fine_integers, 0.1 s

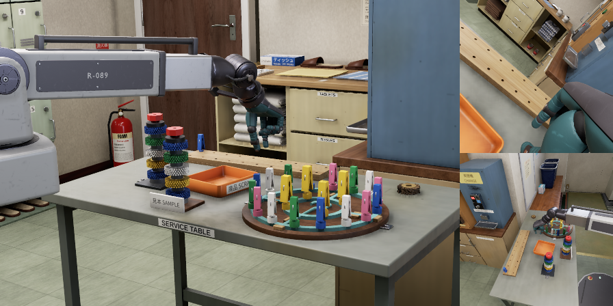R 735 5 110, 0 -2 -100, 96 28 -1, 8, tips 15 28 121, 15 67 123, 6 35 84, -9 31 77, -18 32 68. Base. Camera -477 -1365 542, 61 75 -24, 77 -63 -3
73525,525,11027,18752,25046,-269,785,1548,2830,12148,1504,6711,12282,638,3518,8418,-867,3088,7709,-1761,3183,6830,0,0,0

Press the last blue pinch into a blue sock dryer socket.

74599,5799,11132,18656,25145,-144,783,1561,2812,12152,1473,6687,12354,638,3618,8717,-811,3107,7656,-1761,3283,7030,0,0,2
